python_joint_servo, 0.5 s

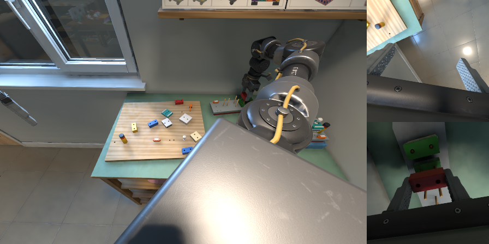R joints 91 94 -109 54 -75 10 5, 209 -825 109, 0 0 -100, -71 70 0, 55. L joints 147 -5 -143 93 -28 54 -169, 518 57 411, 0 0 -100, 0 100 0, 110. Torso joints 831. Base. Head -52 50. Camera 98 -61 662, 39 -50 -77, -79 -62 0
right.servo_j([1.581, 1.646, -1.896, 0.937, -1.314, 0.181, 0.093])
right.gripper.move(0.055)
left.servo_j([2.568, -0.081, -2.494, 1.619, -0.488, 0.950, -2.952])
left.gripper.move(0.110)
torso.move(0.831)
base.move(0.000, 0.000, 0.000)
head.move(-0.908, 0.878)

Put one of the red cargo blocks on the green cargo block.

right.servo_j([1.499, 1.617, -2.019, 0.959, -1.133, 0.289, 0.184])
right.gripper.move(0.049)
left.servo_j([2.568, -0.080, -2.495, 1.620, -0.488, 0.949, -2.952])
